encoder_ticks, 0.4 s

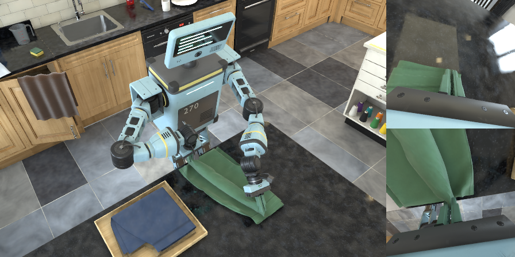R joints 94 54 -94 140 -92 82 -94, 258 -184 1002, -11 8 -99, -1 -100 -8, 4. L joints 89 -11 -95 39 -127 45 -115, 683 -96 988, 67 -20 -71, -9 -98 19, 4. Torso joints 510. Base. Camera 1156 -758 2229, -60 40 -69, 59 81 -4
3118,2667,975,3637,1003,2986,973,4,3059,1924,964,2486,605,2563,745,4,510,0,0,2048

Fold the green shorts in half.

3126,2622,961,3628,995,3031,1011,6,3056,1919,963,2477,606,2557,741,0,510,0,0,2048
